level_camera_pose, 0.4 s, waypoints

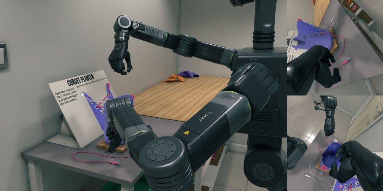R -68 200 1145, 28 96 7, -41 19 -89, 5, tips 18 32 107, 18 62 108, 6 43 74, -9 40 66, -21 39 60. L -103 427 882, -38 92 9, -25 -1 -97, 9, tips 17 -30 106, 18 -64 108, 6 -44 74, -10 -40 66, -22 -39 60. Base. Camera 500, 0 25 97, 100 -1 0
R483550536528596507459519411005t500500500i500500500m500500500r500500500l500500500 L474607470462592509475499403009t500500500i500500500m500500500r500500500l500500500 B500500500

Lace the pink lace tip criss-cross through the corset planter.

R483550536529596507459519411006 L477608478460591514468500405009i499500500m500501500r499500500l501500500
